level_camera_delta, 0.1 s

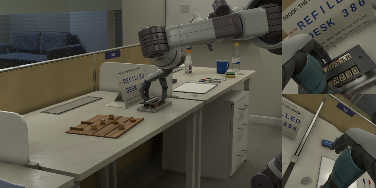R 331 268 2579, 0 100 0, -81 0 59, 119, tips 21 -14 152, 30 130 154, 6 130 155. L 71 504 2312, 0 100 0, 90 0 -44, 71, tips 22 -12 153, 30 -103 155, 6 -104 154. Base. Camera 555, 0 20 98, 100 0 0

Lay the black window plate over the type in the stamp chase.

R500500500 L500502500501501500485t501483499i500511500m500506499 B500500500
